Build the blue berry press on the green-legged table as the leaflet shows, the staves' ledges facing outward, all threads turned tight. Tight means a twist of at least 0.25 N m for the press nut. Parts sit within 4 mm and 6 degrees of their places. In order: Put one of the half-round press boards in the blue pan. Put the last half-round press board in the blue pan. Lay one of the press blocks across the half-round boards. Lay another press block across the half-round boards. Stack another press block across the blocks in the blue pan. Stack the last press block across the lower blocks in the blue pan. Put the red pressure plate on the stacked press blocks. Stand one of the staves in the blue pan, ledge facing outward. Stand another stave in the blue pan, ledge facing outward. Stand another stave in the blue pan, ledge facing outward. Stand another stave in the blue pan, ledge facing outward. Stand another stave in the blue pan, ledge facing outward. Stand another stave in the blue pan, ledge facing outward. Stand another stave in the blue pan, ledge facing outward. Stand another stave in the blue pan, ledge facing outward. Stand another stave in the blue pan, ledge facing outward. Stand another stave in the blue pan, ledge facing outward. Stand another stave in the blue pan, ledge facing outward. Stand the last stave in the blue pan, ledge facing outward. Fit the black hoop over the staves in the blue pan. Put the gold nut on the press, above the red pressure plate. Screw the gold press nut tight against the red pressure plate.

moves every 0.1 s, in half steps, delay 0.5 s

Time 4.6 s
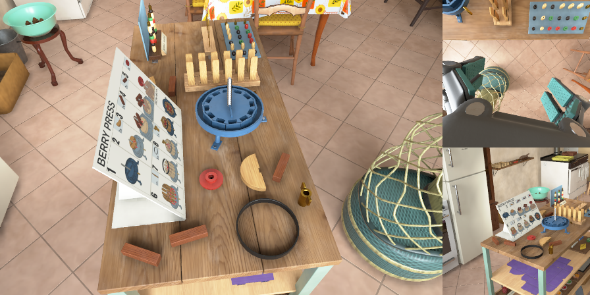C551 R566597506501600500518500598112e669491545

hold
B503500504
R500500500 B510500515
B520501530
R491504495 B529501544
B536502554
R497500495 B542502564
B547503570
B549503573
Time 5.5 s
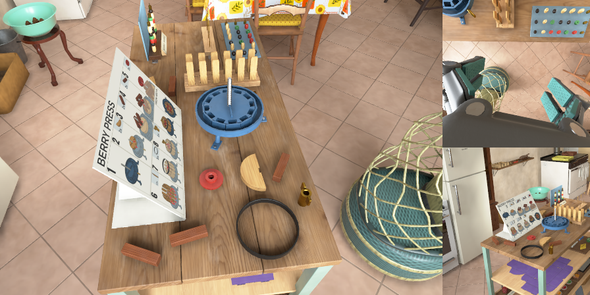C551 R562596502500600499515501599112e665491544

R498502496 B548503572
B545503567
B541502560
B534502549
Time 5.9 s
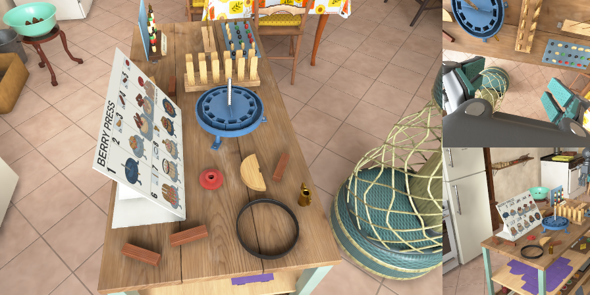C551 R534597473501600500498500600112e632491534

R503498503 B525501538
R505498504 B515501523
R506496505
R505496507
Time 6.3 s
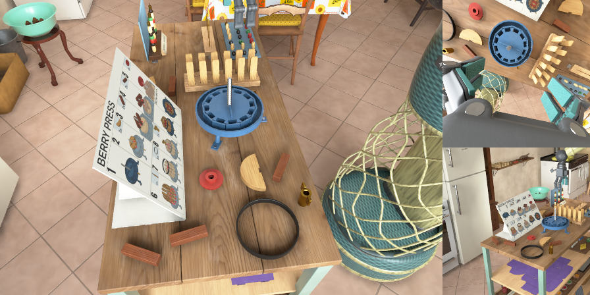C551 R507597432501600500477500597112e590491512

hold
hold
hold
hold
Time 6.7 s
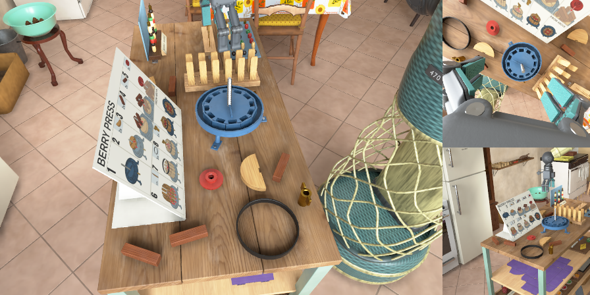C551 R498597412501600501468500595112e570491497

hold
hold
hold
R496496505500496500500
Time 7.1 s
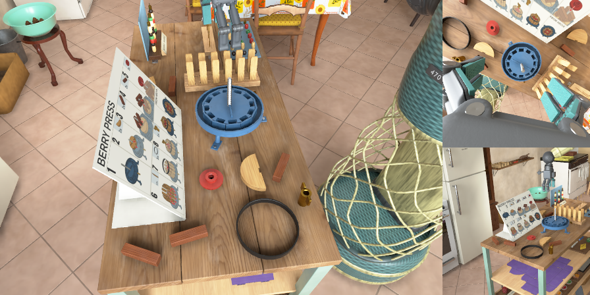C551 R498597413501600500468500595112e569491497

R490496515500490500500
R475524536500476500500
R458558556500464500500
R446578570500454500500e453562555
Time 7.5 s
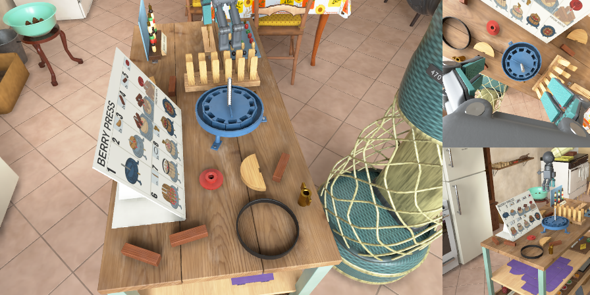C551 R498597413501600500468500595112e569491497

R441582573502450501500e452570559
R442582571502450501500
R440582567502448501500
R436582563502448501500
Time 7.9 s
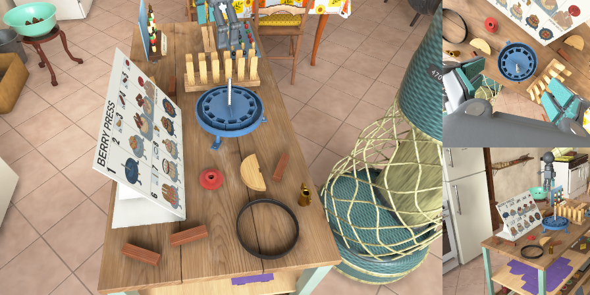C551 R495600419501600500456500590112e568493500

R430584561499448502464e457578535
R425584557499448502500e457580529
R423584553502448501500e456580518
R420584545502450501500
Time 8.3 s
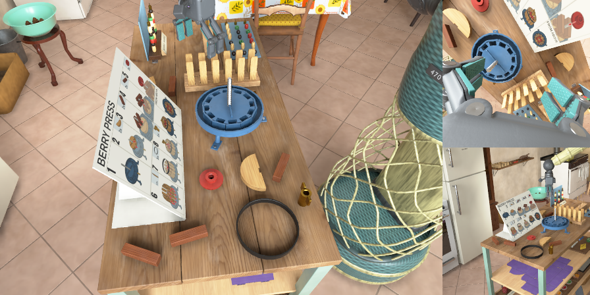C551 R482618434501600500426501568112e558508512

R416582537500450503500
R415582532500448503500
R413580531500450503500
R414578527500452503500e456584478
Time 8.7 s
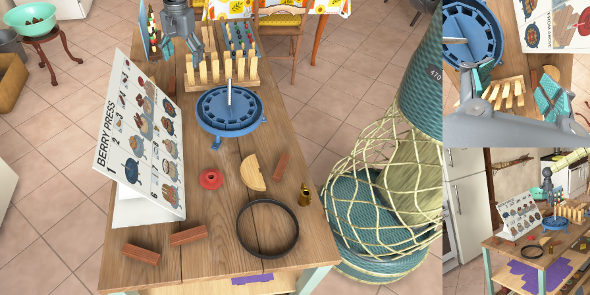C551 R467636447501600500406501534077e548524519

R421572522500456503500
R445560516500468503500
R469546508500482503500
R487528500
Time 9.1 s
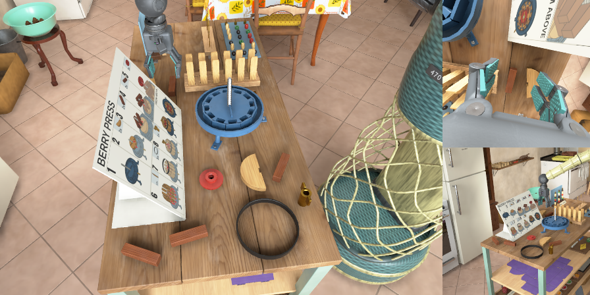C551 R449654456501600500400501496076e538541518

R495516496500498503500
R501508496
R501504498
R501500498
